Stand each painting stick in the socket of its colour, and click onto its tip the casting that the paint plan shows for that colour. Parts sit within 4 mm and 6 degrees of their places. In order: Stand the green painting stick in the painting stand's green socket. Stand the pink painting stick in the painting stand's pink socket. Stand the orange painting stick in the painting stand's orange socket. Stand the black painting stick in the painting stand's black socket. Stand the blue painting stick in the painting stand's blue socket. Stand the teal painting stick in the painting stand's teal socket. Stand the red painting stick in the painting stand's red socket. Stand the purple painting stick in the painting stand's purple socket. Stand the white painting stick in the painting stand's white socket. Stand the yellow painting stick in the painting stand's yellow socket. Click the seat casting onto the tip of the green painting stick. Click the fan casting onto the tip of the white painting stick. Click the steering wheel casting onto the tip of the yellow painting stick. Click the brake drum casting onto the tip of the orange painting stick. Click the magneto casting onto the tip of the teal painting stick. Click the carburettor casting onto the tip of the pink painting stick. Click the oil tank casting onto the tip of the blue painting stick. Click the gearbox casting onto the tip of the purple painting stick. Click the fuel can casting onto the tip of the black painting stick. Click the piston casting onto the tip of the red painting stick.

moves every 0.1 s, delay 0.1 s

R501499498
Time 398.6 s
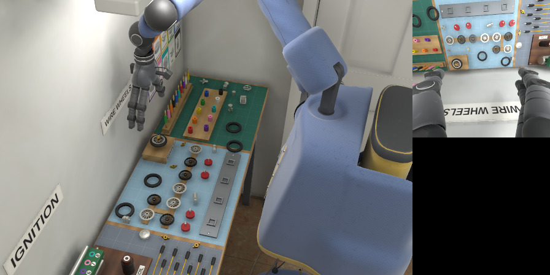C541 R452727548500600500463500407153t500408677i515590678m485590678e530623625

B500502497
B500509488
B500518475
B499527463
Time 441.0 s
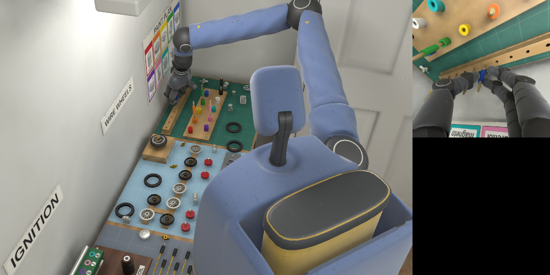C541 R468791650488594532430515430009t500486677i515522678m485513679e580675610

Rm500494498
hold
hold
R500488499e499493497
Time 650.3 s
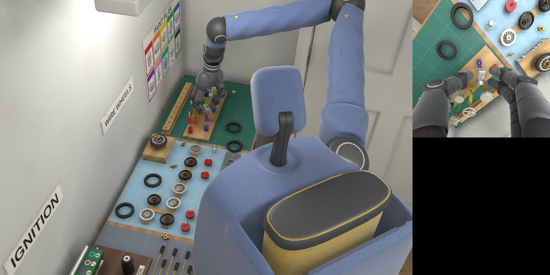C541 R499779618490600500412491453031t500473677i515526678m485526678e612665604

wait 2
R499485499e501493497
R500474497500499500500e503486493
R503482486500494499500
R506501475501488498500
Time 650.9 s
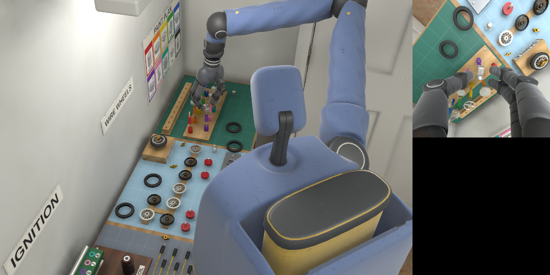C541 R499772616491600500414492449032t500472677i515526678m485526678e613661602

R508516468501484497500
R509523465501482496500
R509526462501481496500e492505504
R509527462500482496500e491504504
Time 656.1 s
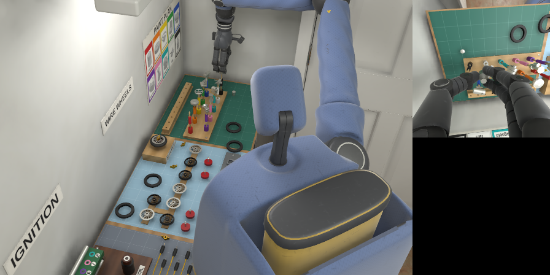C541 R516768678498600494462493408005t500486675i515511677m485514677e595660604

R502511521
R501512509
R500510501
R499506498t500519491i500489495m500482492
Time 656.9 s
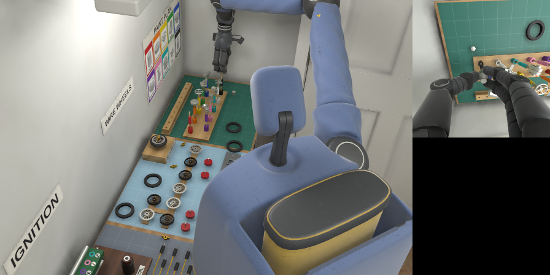C541 R517775683498600495463494407006t500485675i515512677m485514678e592665606

hold
hold
R499499497502500500500
R498499496503500499500
R498499496
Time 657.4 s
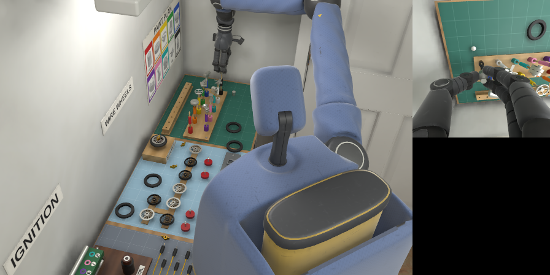C541 R516775682499600497463497407006t500485675i515512677m485514678e593664606

R498500498
R500502499
R500503499
R500503498
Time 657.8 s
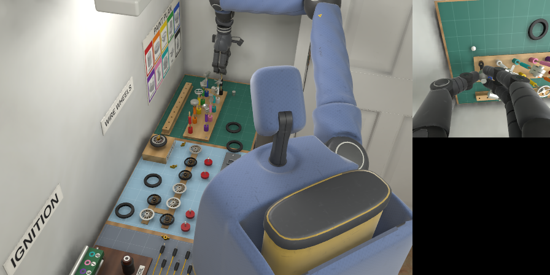C541 R516777682499600497463497407006t500485675i515512677m485514678e593665606

R499503498
hold
hold
R500498498
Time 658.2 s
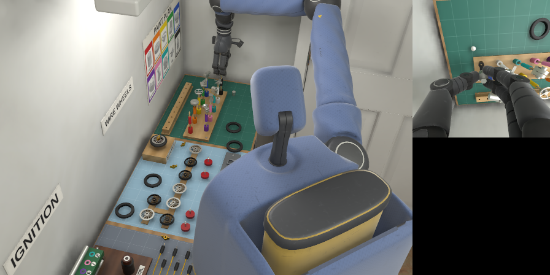C541 R516778682499600497463497407006t500485675i515512677m485514678e593666606

hold
hold
R499499500
R499500500
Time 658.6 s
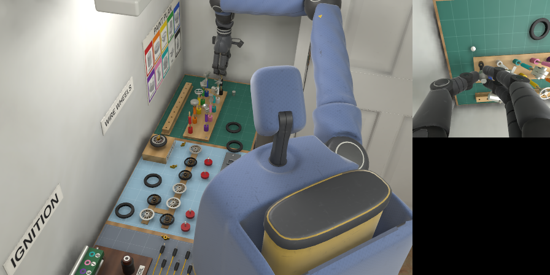C541 R516778682499600497463497407006t500485675i515512677m485514678e593666606

R499503500t500514494i500493497
R500507499t500515493i500492497m500484493
R500510499t500517492i500490496m500482492
R500512499t500520490i500488495m500480491
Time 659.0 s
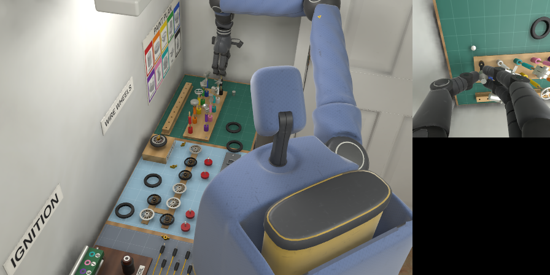C541 R516779682498600497463497407005t500486675i515511676m485514677e592667607

R500512499t500522489i500484493
R501511499t500524488i500482492m500479491
R501504498t500525487i500481492m500478491
R502497498t500526486i500481491m500477490
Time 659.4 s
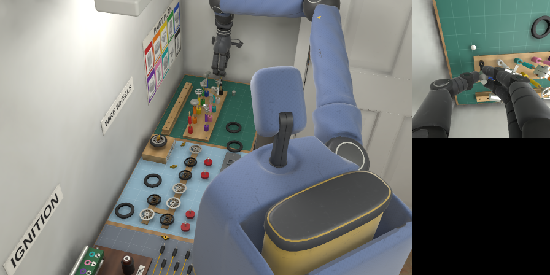C541 R516779682498600497463497407004t500486674i515511676m485514677e592667607

R501491498
R500486498t500525487
R500487497t500521490i500485493m500481492
R500493497t500517493i500488495m500484494
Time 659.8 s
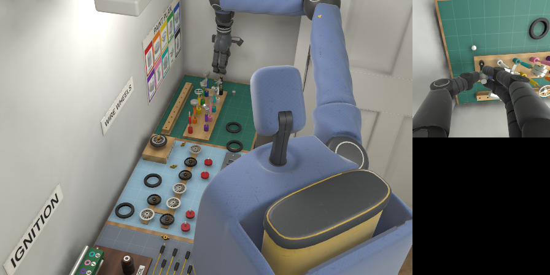C541 R516775682499600497463497407004t500486674i515511676m485514677e593665606

hold
Rt500520491i500486494m500482493
Rt500521489i500484493m500480492
Rt500523488i500483492m500479491
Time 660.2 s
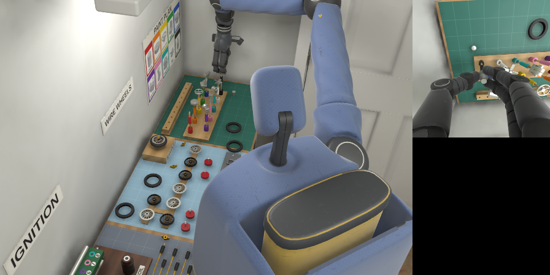C541 R516775682499600497463497407004t500486675i515511677m485515677e593665606

Rt500520490i500485493m500481492
R500502498t500515493i500489495m500485494
R500506498t500512495i500492497m500488496
R500506498t500510496i500493497m500490496e496505502
R499503499t500508497i500494498m500491497
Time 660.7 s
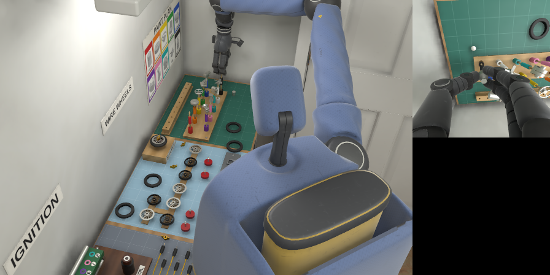C541 R516778682499600497463497407006t500486675i515512677m485515678e593666606

R499500498t500507497i500495498
Rt500504498i500498498m500494498
Rt500503499i500498499m500495499
R500499499
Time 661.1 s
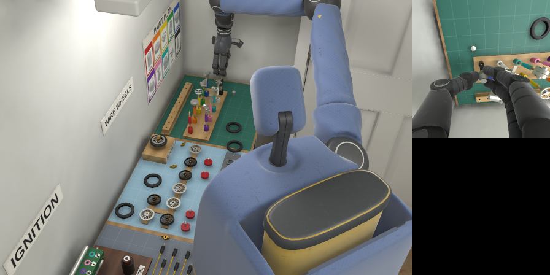C541 R516778682499600497463497407007t500485676i515512677m485515678e593666606

hold
Ri500498499
Rt500502499i500499499m500498499
Rt500501500i500500499m500499500
Rt500499500i500501500m500501500
Rt500497500i500503500m500503500
Rt500496500i500504500m500504500
Rt500492500i500510501m500508500
Ri500510501
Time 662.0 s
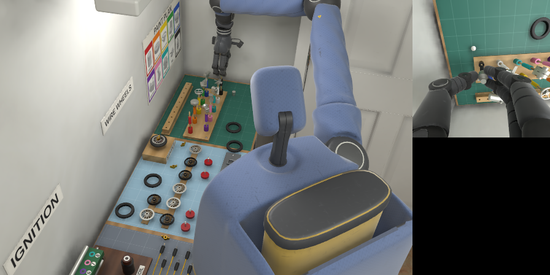C541 R516779682499600497463497407014t500481676i515516677m485519678e592666606

Ri500507501m500504500
Rt500498501
hold
hold
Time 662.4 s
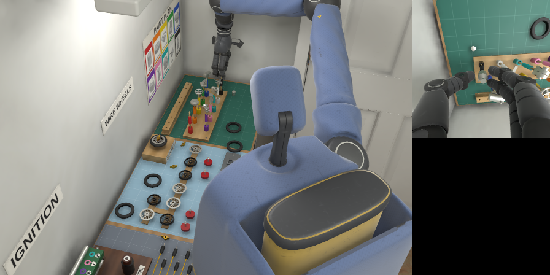C541 R516778682499600497463497407027t500475677i515524678m485524678e592666606

hold
hold
R499485498
R501470498
R506460499501500500500
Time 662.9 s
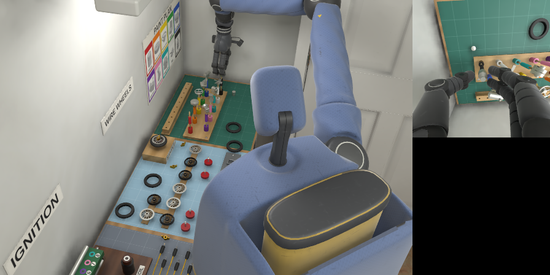C541 R516771682499600497463497407027t500475677i515524678m485524678e593663605

R514464499
R524493499501500499500e514497498
R530526499501500499500e522511504
R529545500501500499500e524524509
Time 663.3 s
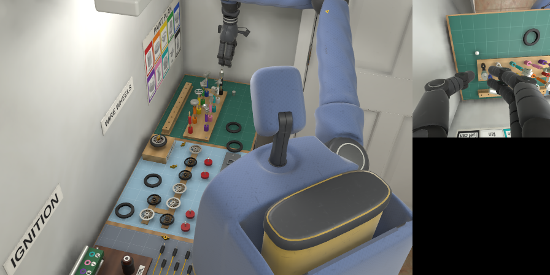C541 R525770682499600499463499407027t500475677i515524678m485524678e600660603

R522549500e524538514
R513549499
R507548498501500500500
R502539497e504531511
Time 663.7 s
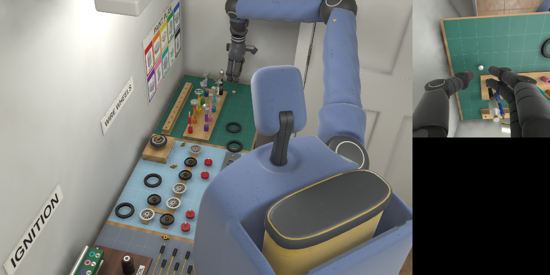C541 R532792683500600500463500407027t500475677i515524678m485524678e608674608

R500529497e504531510
R500515498e501521507
R500504499e499511504
hold
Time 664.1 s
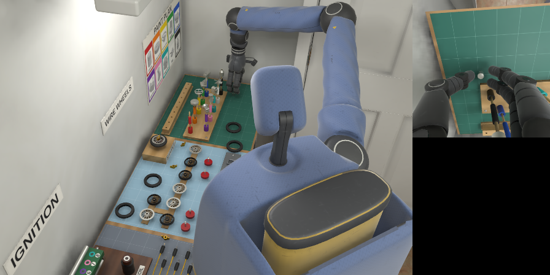C541 R533800683500600500463500407027t500475677i515524678m485524678e610682611

hold
R499505500
R499511501
R499514500
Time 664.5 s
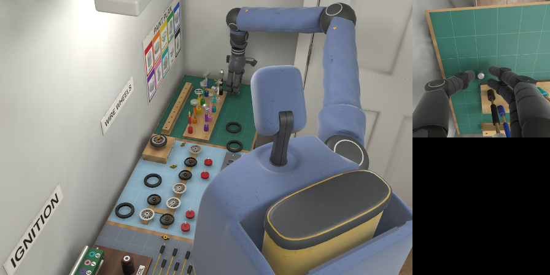C541 R532803683500600500463500407027t500475677i515524678m485524678e609683611

R499511499
R499505498
hold
hold
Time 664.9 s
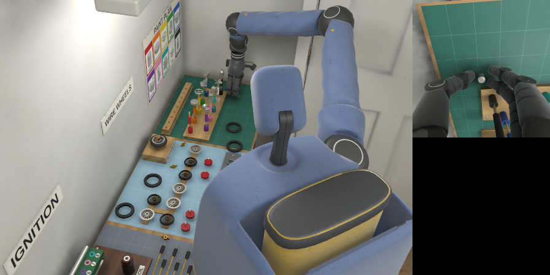C541 R532806683500600500463500407027t500475677i515524678m485524678e609685612

hold
Rt500505500i500496500m500495500
Rt500506500i500495500
Rt500506500i500495500m500495500
Rt500506500i500495500m500495500
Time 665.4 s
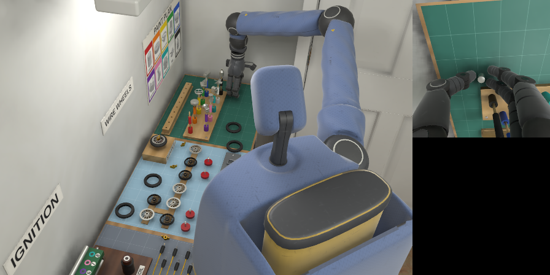C541 R532806683500600500463500407019t500479677i515520678m485520678e609685612

Rt500506500i500495500m500495500
Rt500506500i500495500m500495500
Rt500501500i500495500m500499500
Ri500495500
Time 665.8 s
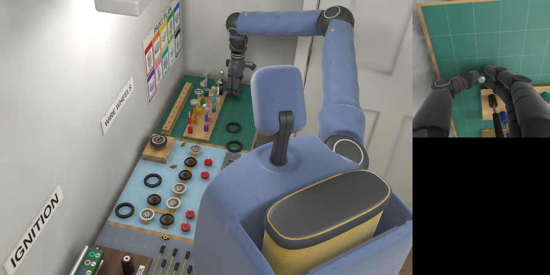C541 R532806683500600500463500407009t500485677i515514678m485517679e609685612

R500499499i500495500
Ri500495500
Rt500506497i500497498m500495498
Rt500517493i500490495m500486495
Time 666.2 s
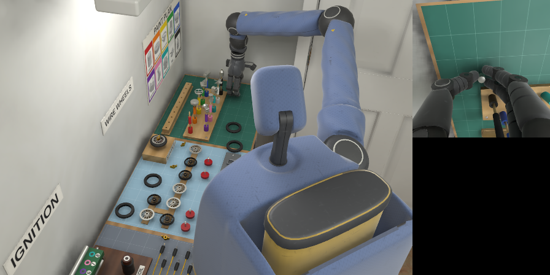C541 R532806683500600500463500407007t500484677i515509678m485517679e609685612

Rt500526487i500484491m500479491
Rt500526486i500483491m500476489
R500496499t500524487i500488494m500473488
R499485499t500522488
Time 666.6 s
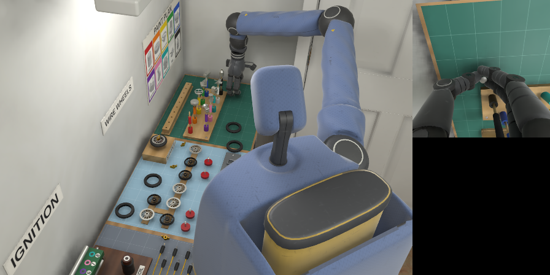C541 R532806683500600500463500407000t500490675i515500673m485518679e609685612

R499471498
R499458498m500472487
R498451497e495477493
R495449492
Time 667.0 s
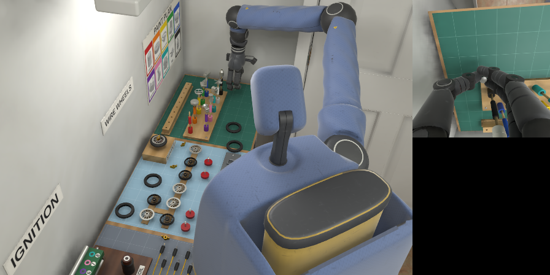C541 R532793683499600501463500407000t500490675i515500673m485518679e610677609

R490449485
R484454477499500500500
R478462469498500501500
R473473462498500501500e496488496
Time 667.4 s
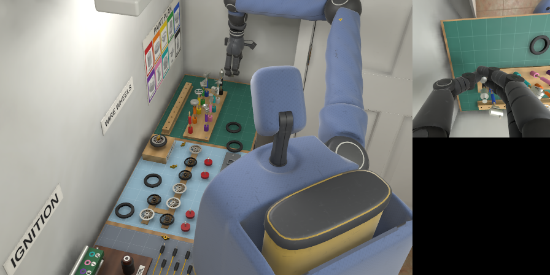C541 R527773676499600500463500407000t500490675i515500673m485518679e611668605

R470483458497500502500e493484494
R468490456497500502500e492483493
R469494455498500502500e494491497
R468495454498500502500e496498500
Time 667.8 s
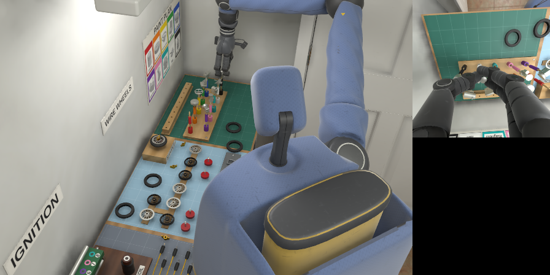C541 R514767658497600497463496407000t500490675i515500673m485518679e609660602

R468496455497500503500e495502502
R468497455497500503500e493502502
R468497455497500503500e492502502
R468496454497500503500t500521489m500471486
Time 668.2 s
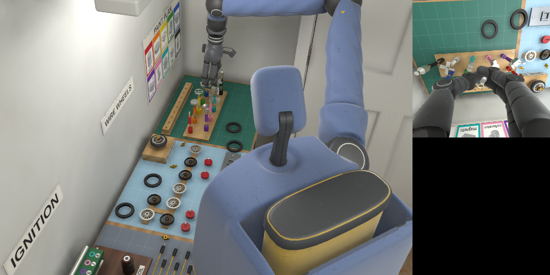C541 R501766639493600495463493407000t500490675i515500673m485518679e606659602

R468496454
R469500456498500502500
R471504460497500503500e488507505
R481513472
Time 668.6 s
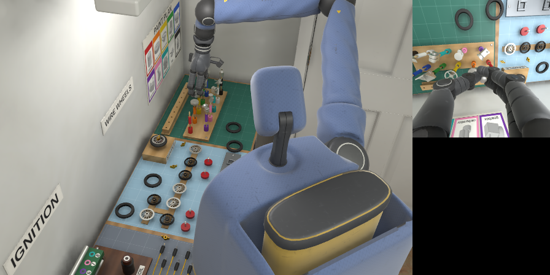C541 R486766618490599492464489408000t500490675i515500673m485518679e600660603

R490520485
R497519495
R499512499
R500507499
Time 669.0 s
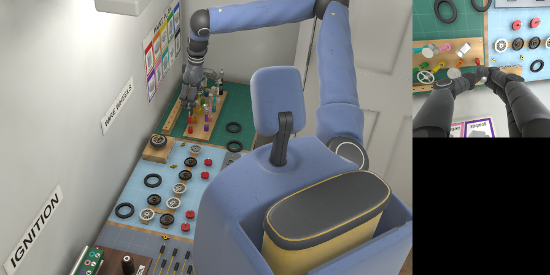C541 R483773614489599491464487408000t500490675i515500673m485517679e599665606

R500504498
hold
hold
hold
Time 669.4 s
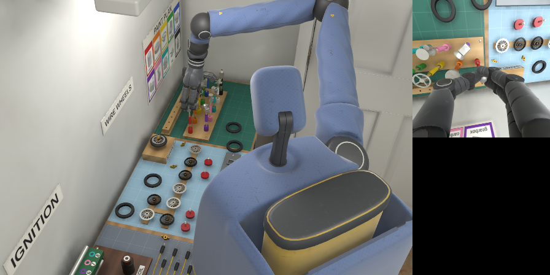C541 R483775614489599491464487408000t500490675i515500673m485517679e599666606

R500500500499500500500
R500501501499500499500
R500503501
R499504499
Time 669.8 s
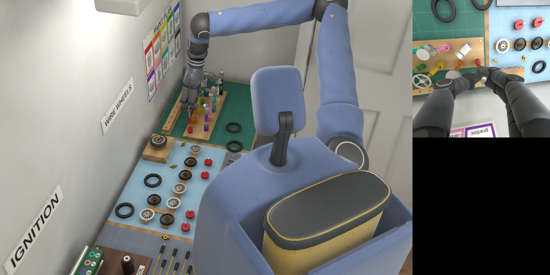C541 R484776615490599490464486408000t500490675i515500673m485517679e598666606

R500504498t500520490m500470485
R500503499
R500502499
hold
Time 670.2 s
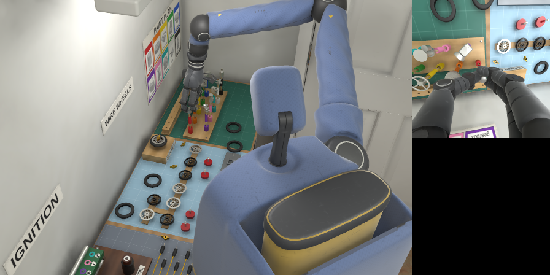C541 R484778615490599490464487408000t500489675i515499673m485517678e598667607

hold
hold
R501499499
R502500500
R501502500
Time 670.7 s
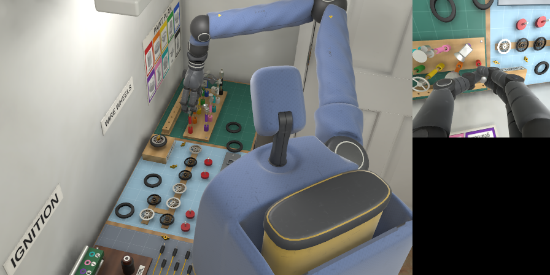C541 R484778615490599490464487408000t500489675i515499673m485517678e599668607

R500505500
R500507499
R500508498e498504502
R500508498e497503501
